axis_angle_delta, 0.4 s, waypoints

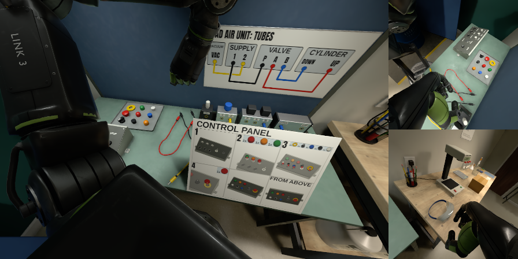R 358 -503 309, 20 21 -96, 71 -70 -1, 11, tips 17 28 106, 17 66 107, 6 44 74, -10 40 66, -21 39 60. L 399 299 352, 56 39 -73, 82 -14 56, 12, tips 18 -28 106, 17 -66 108, 7 -44 74, -10 -40 66, -21 -39 60. Base. Head 35 50. Camera 86 42 558, 52 37 -77, 57 -82 0

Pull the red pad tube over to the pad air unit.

right position: 0.0 0.0 0.0; gripper: 1.2; thumb: -0.1 -0.1 0.0; index: 0.0 0.0 0.0; middle: 0.0 0.0 0.0; ring: 0.0 0.0 0.0; little: 0.0 0.0 0.0
left position: -0.1 0.0 0.0; rotation: 0.53 -0.45 -0.72 0.1; gripper: 1.2; thumb: 0.0 0.0 0.0; index: 0.0 0.0 0.0; middle: 0.0 0.0 -0.1; ring: 0.0 -0.1 0.0; little: 0.0 0.0 0.0
base: -4.8 2.8 12.3
head: -0.1 0.0
